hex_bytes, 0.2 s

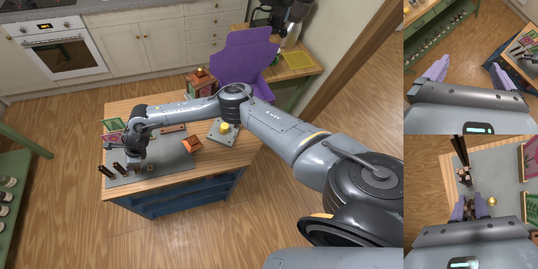R -296 713 282, -40 91 -10, -24 0 97, 21. L -453 316 -232, -50 77 41, 65 2 76, 94. Base. Head -54 59. Camera 804, 0 86 52, 100 0 0

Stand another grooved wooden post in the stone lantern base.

81B7FF7CA800800800E65800800800800800800000800800800800800
